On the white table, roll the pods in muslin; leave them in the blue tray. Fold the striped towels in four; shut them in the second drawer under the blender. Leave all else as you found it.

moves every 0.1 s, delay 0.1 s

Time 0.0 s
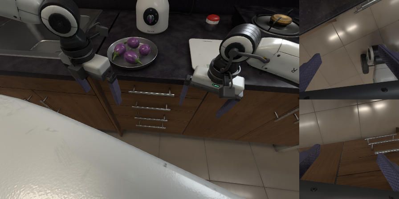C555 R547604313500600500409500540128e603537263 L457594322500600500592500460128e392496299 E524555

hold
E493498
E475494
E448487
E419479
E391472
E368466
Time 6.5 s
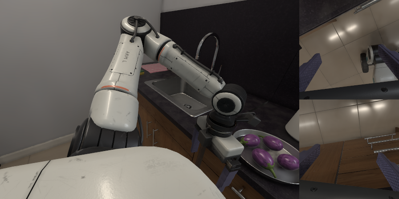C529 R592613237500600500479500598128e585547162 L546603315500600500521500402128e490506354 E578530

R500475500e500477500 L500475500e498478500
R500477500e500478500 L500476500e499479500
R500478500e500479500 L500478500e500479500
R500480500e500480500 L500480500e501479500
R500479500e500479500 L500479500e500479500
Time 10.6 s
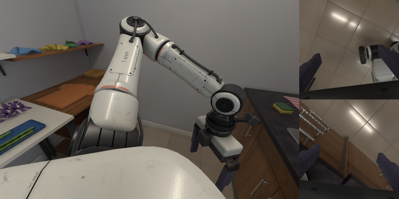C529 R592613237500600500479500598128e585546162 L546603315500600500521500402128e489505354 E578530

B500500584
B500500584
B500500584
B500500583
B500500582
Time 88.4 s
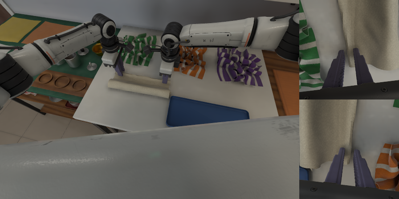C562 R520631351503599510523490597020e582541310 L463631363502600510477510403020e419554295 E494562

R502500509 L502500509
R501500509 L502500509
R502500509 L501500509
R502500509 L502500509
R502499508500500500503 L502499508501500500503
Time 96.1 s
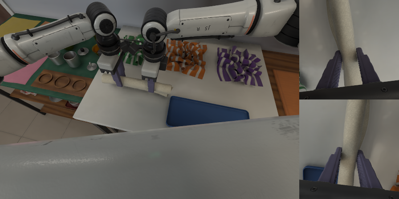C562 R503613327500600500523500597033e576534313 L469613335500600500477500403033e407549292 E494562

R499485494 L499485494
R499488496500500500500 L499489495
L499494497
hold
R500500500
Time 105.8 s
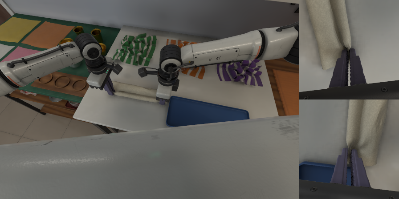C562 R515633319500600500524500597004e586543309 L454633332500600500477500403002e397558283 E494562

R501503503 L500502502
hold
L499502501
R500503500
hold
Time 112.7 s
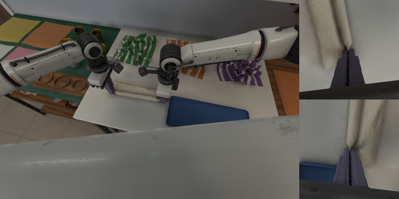C561 R515633320500600500524500597003e586543309 L454633333499600500477500403002e398558284 E494562

R501490501 L500490502
R500489501 L500489502500501500500
R500488503 L501488503
R501488504 L501488504
R502487505499500500500 L502487507
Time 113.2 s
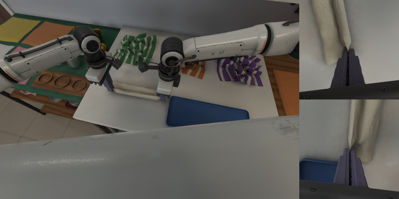C562 R515627321500600500524500597002e587540309 L454627334499600500476500403002e398556285 E494562

R502487508 L502487508499500500500
R502488511 L502488510
R502489512 L502489512
R503490514501500500500 L503491514501500500500
R504492516502500500500 L504492516502500500500
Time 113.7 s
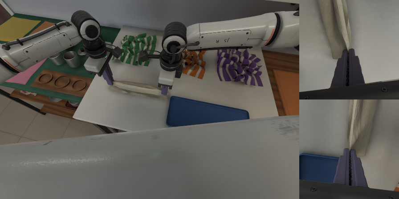C562 R516620325500600499524501597002e588537309 L455620339500600499476499403002e401553288 E494562

R504495517502500500500 L504494517503500500500
R504497517503500499500 L504496518503500499500
R503499518503500499500 L503500518503500499500
R503502518503500500500 L503502518503500500500
R504505517503500500500 L504505518503500500500
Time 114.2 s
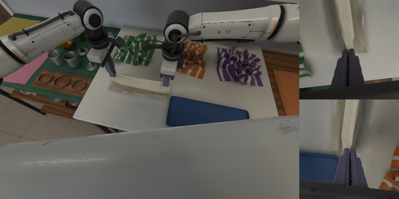C562 R518618335501600503524496597002e587535309 L457618348501600503476503403002e406551291 E494562

R504507516 L504507516
R503509515 L503509515502500500500
R503510514501500499500 L503510514
R503510512 L503511512
R502511510 L502511510
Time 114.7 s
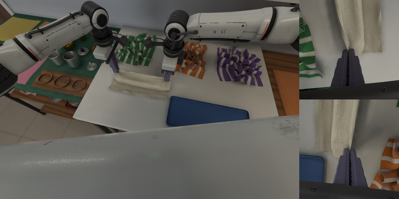C562 R520622344502600506524494597002e586537309 L459622357501600506476506403002e413552294 E494562

R502512508 L502512508
R502512507500500501500 L501512506
R501511505 L501511505500500500500
R501510504499500500500 L500510504499500500500
R501509503499500500500 L501509504
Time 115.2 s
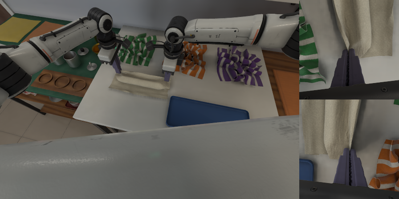C562 R521628348501600506523494597002e584540310 L460628361501600506476506403002e418554295 E494562

R500508502 L501508503
L500505501
hold
hold
L500500500499500500500
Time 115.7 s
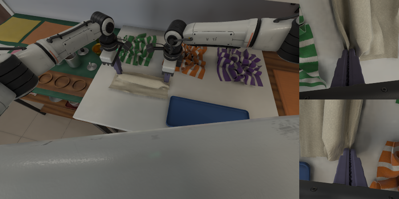C562 R522631349501600506523494597002e583542310 L460632363501600505476505403002e421555295 E494562

hold
hold
hold
R500501503 L500500502501499500500
R501501505 L501499504
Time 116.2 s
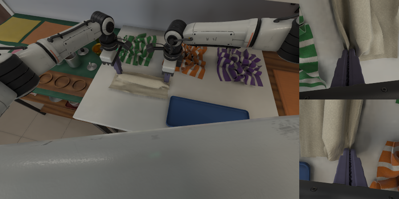C562 R522631349501600506523494597002e583542310 L461632363501600504476504403002e422555296 E494562

R501501505 L501499505501500500500
R501501505501500499514 L501500506502500499514
R501501506 L502500506
R502500506 L501500506
R501500504
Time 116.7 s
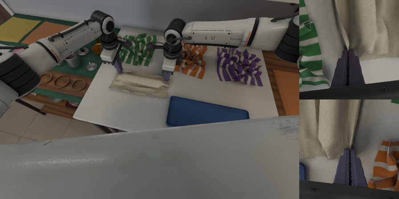C562 R522632352502600506523494597002e582542310 L461631365502600507477507403002e423555296 E494562

R500500502500500500506 L501499501
R500497501 L500496502
R500493502 L500493503500500500504
R501491503 L501492503
R501491503500500500505 L501491502500500500503
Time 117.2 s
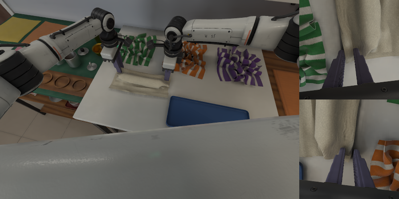C562 R522630354502600506523494597018e582542310 L461630367502600507477507403020e424554297 E494562

R499489497 L499489497
R498487491500500500503 L497487490500500500503e483493498
R497485488 L496486487
R496486486 L497487486
R494493477498500501500e505493499 L495493478498500501500
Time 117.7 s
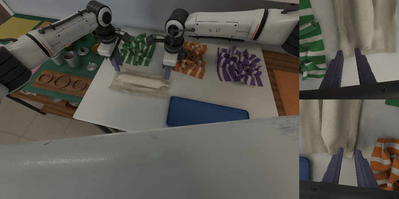C562 R522623351502600506523493597026e584538310 L461623364502600507477507403026e419551296 E494562

R493500468497500501500 L493500468497500501500
R492503465497500500500 L492503464497500500500
R492503464497500500497 L492503464496500500497
R492503464497500501500 L493503464496500501497
R493504467497500501500 L493504467497500501500
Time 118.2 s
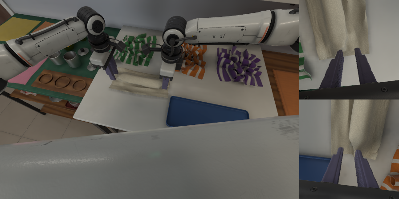C562 R518623334501600503523497597026e587537309 L457622347501600503477503403026e405553290 E494562

R496509480 L495510479
R498514494498500500500 L498515494498500500500
R499516499 L501516500
R500514500 L501514500
R501511500 L500511500
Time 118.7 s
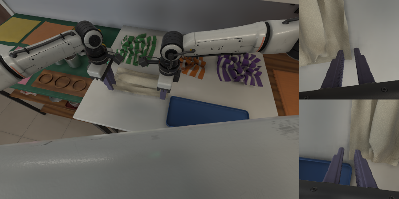C562 R516628325500600499524501597023e586541309 L455628338500600500477500403023e401556286 E494562

R500509500 L500508500
L500505500
hold
hold
hold
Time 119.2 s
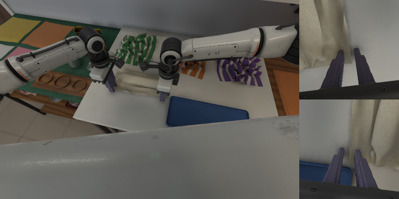C562 R516632325500600499523501597023e586543309 L455632338500600500477500403023e402558286 E494562

R500501500
R500503500 L500502500
R500505500 L500505500
R500504500 L500505500
R500504500 L500504500
hold
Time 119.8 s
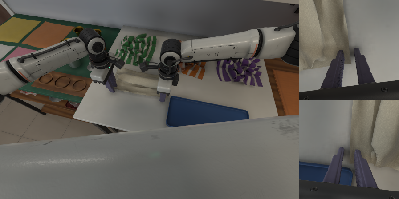C561 R516633325500600499523501597023e585544309 L455633338500600500477500403023e402559286 E494562

R501504500500500500492 L500503500500500500493
R501503502 L500503501
R501503503499500500486 L500503502499500500486
R501503504 L501503503
R501503503499500500495 L500503503499500500491
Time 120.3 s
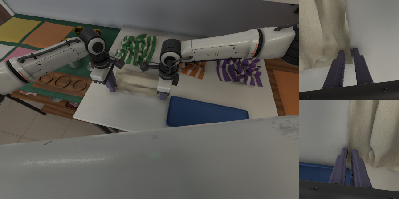C561 R516633326500600500524500597008e585543309 L455633339500600501477501403009e402559286 E494562

R501503503500500500500 L500503503
R501503503 L501503503
hold
L500502501
hold
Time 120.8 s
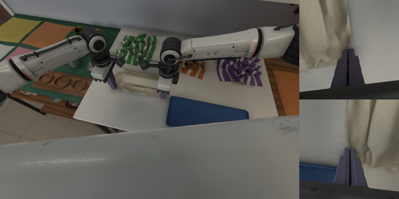C561 R516633327500600500523500597002e585543309 L455633341500600500477500403002e403558287 E494562

R501502501
L500503500
R501503501
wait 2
R500501497 L499501497
R500499494 L498499493
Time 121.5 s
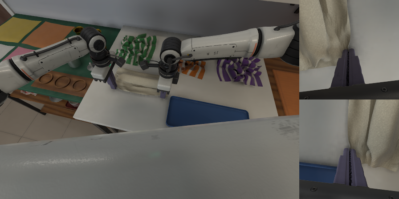C561 R516633327500600500523500597002e585543309 L455633341500600500477500403002e403558287 E494562

R499497491 L498498491
R498496490 L498497490
R498496490 L498496489
R498497489 L498497488
R497497488 L497498488
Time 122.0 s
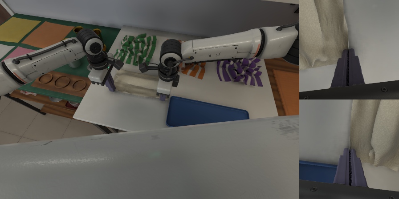C562 R515632322500600500523500597002e586543309 L454631336500600500477500403002e399558284 E494562

R497498487 L497498487
R497498486 L497498486
R497499485 L497499485499500500500
R496500484 L497500484
R496500483 L497500483
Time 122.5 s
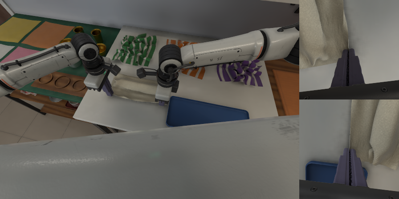C562 R514630315500600500523500597002e586543309 L453630328500600500477500403002e395558281 E494562

R496500482 L496500482
R496500481 L496500481
R496500481 L496500481
R496499482 L496498482
R497496483 L496495483
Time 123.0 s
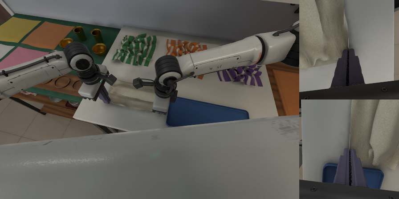C562 R511630305500600500523500597002e584544309 L451630318500600500477500403002e389559275 E494562

R497492485 L496493485
R497488490 L498489489
R499485494 L498485494
R500483498 L500483499
R501483502 L501483502
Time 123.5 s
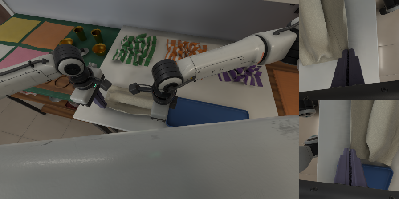C562 R510625298500600500523500597002e583543310 L449625311500600500477500403002e385557272 E494562

R501485506 L501485505
R502487508 L501487508
R502489509 L502489510
R502490511 L503490511
R502492511 L502492511
